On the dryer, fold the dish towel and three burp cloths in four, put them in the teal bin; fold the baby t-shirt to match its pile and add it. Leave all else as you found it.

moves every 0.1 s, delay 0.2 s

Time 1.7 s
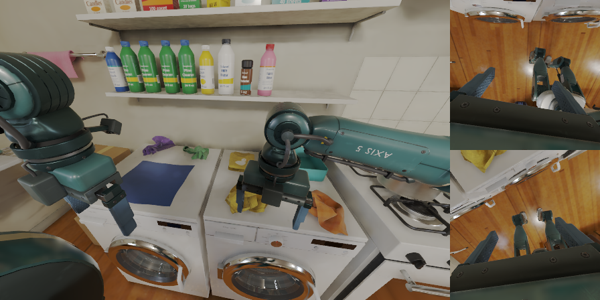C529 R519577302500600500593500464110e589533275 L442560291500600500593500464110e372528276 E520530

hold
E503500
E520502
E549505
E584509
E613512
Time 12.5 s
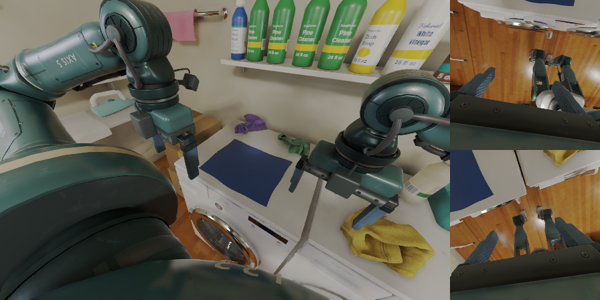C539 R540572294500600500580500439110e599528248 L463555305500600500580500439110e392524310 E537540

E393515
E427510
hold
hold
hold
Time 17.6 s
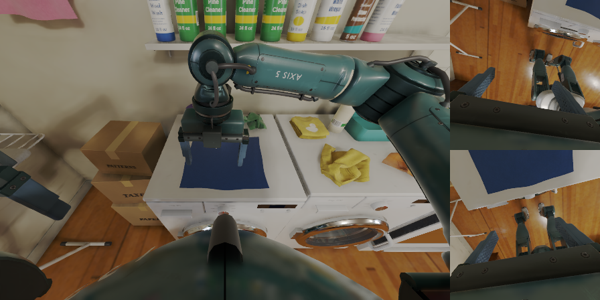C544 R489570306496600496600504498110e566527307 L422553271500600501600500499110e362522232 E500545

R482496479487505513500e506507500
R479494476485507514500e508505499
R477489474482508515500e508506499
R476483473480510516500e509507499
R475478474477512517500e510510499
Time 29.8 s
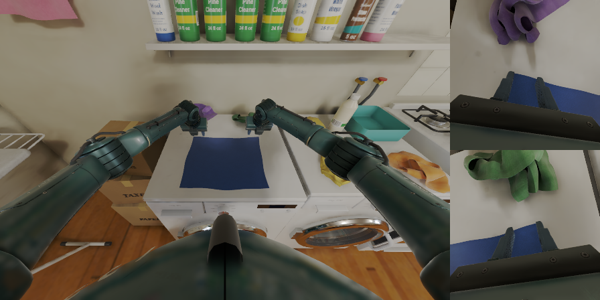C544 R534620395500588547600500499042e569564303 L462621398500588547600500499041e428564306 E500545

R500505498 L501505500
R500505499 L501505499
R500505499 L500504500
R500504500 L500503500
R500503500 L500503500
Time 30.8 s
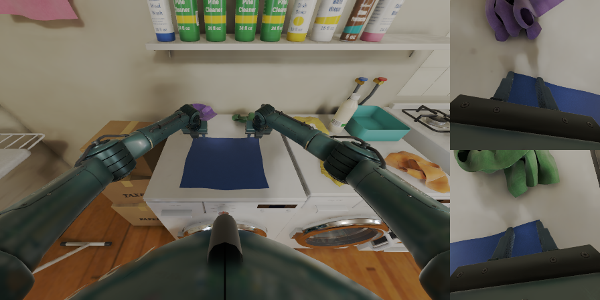C544 R534625394501588547600500498042e568566302 L462624398500588547600500499041e430565305 E500545

hold
hold
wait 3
R500501501 L500501500
R500503501 L500502500
R499503500 L500503500
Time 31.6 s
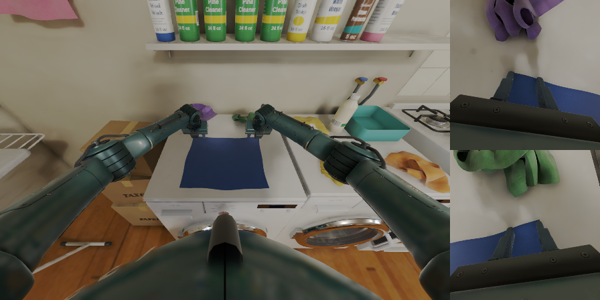C544 R534625394501588547600500498042e568566302 L462624398500588547600500499041e430565305 E500545

R500504500
R500504500
R500504500
R500505500
R500505500499499500494 L500504500500501500493
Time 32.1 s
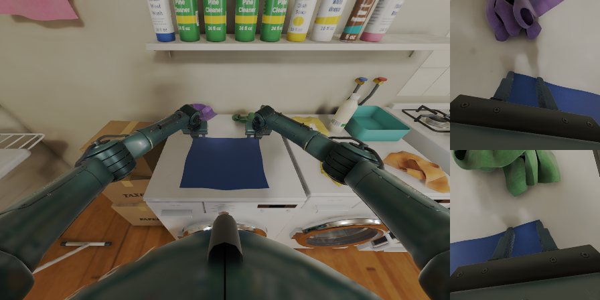C544 R534626395501588547600500498042e568566303 L462624398500588547600500499041e430565305 E500545

R499505500
R499505500499500500490 L500504500499500500492
R497505500 L501504500
R498505500500500500491 L502504500500500500496
R498505500 L502504500500500500500
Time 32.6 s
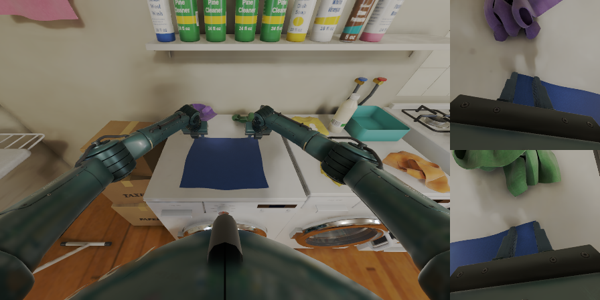C544 R534626395501588547600499499032e567566303 L463624398501588547600500498029e430566305 E500545

R498505500499500501496 L501504500499500500493
R497505500 L502504501
R497505499499500501493 L501504501499500500495
L502504500
R498505500499500500496 L502504500500500500494
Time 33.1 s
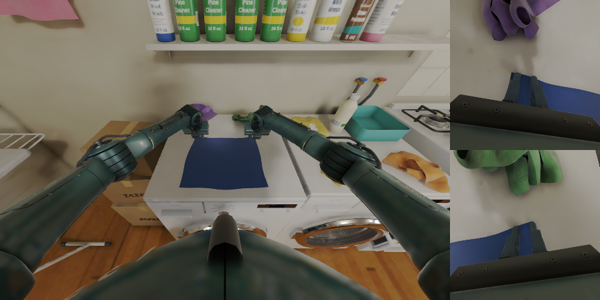C544 R533626395501588547600500499016e566566303 L464624398501588547600500498015e431566306 E500545

R498505500 L503504500
R497505500499500500497 L501504500500499500497
L502504500
R499504499500500500495 L501504500499500500500
R498505500
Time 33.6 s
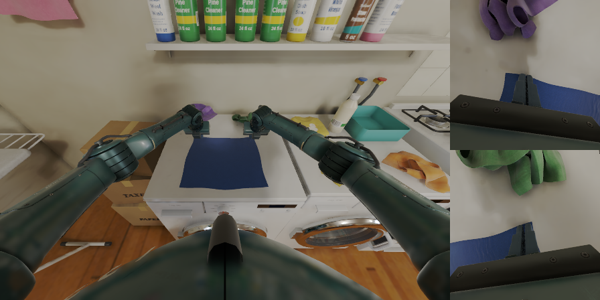C544 R532626395501588547600500499004e566566303 L465624398501588548600500499001e431566306 E500545

R499505500 L502504500
hold
hold
hold
hold
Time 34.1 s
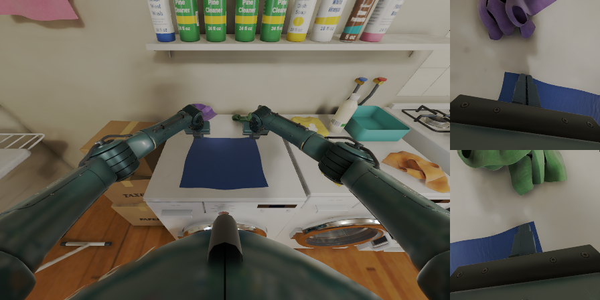C544 R531626395501588548600499499000e566567303 L465624398501588547600500498001e432565306 E500545

hold
R499501498 L501500499
R499497497498500501500 L500496497
R500493497 L500492497
R500489497 L500490497
R500489496 L500489497
R500491497 L500491497
R500494498 L500495498
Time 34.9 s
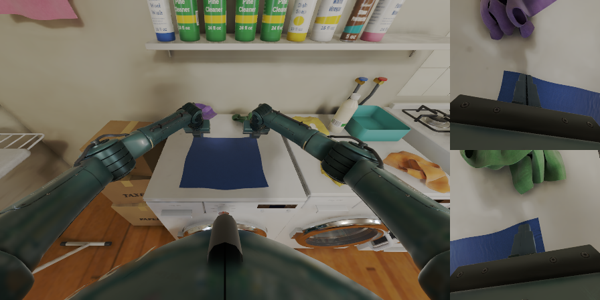C544 R531623393500589546600500499000e568566303 L465621397501588547600500498001e429565305 E500545

hold
hold
L500500500
R499501500500500500515 L500500500499500501514
R497502501499500500500 L501501500
R496503502498500500530 L502502499498500500529
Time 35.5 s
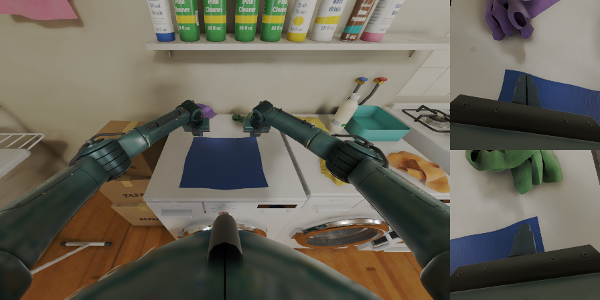C544 R531621392500589546600500499000e569565302 L465619396501588547600500498001e427564305 E500545

R495502502 L502503499
R494502501498500500529 L503502499498500500526
R495502501 L503502499
R494502502498500500526 L502502499498500500523
R495503502 L501502499498499500500
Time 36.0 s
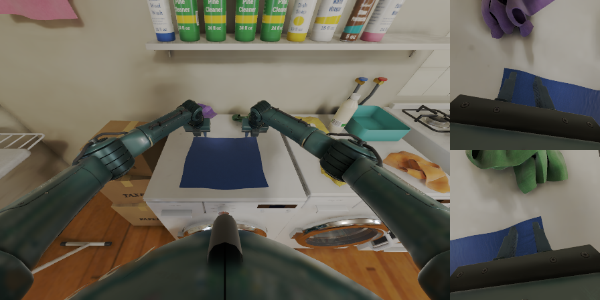C544 R529622393500590544600500499034e565565303 L466620395500590544600500498037e430564306 E500545

R494503501498500500524 L502502500498499500522
R495503501 L503502499498500500500
R495502502499500500500 L502502499
R497503501 L501504500499500500500
R499505501 L500506500
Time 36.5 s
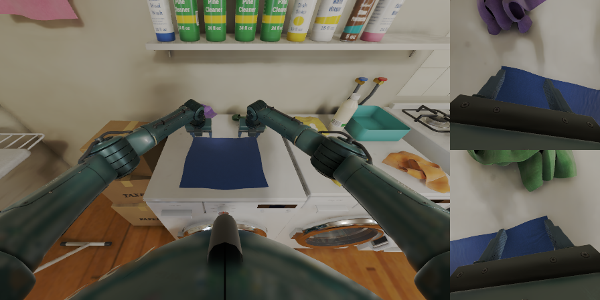C544 R526623394500591541600500498076e560564305 L467621395500591541600500499076e433564306 E500545

R500506500 L500506500
R500506500 L500505500
hold
L500502500
L500501500
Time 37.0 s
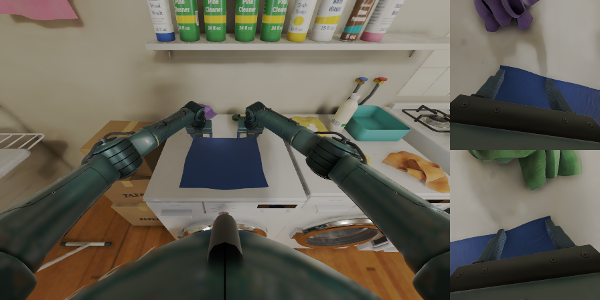C544 R525626394500591541600500499076e558564305 L468624395500592540600500499076e434564306 E500545

hold
hold
R500502500 L500501500
R500504500 L500503500
R500505500 L500504500
R500506500 L500505500
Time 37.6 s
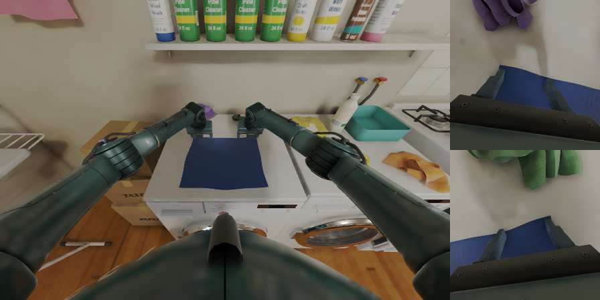C544 R525626394500591541600500499076e557564305 L468624395500592540600500499076e434564306 E500545

R500506500499500500500 L500506500
hold
hold
R500506500499500501494 L500506500500501500492
R499506500
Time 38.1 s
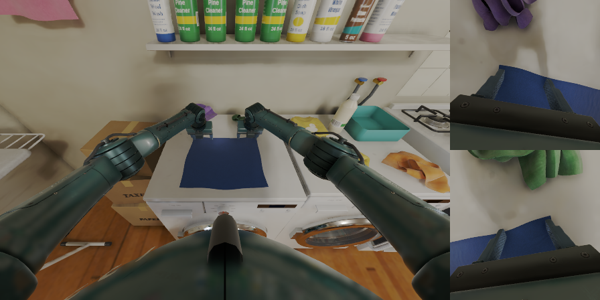C544 R525626395501591541600499499076e556564305 L468625395500591541600500499076e435565306 E500545

R497506500499500501490 L502506500499500500490
R496506500 L502506500499500500496
R496506500499500501497 L503506500499500500492
R496506500 L503505500
R496506500499500501494 L502505500499500500495
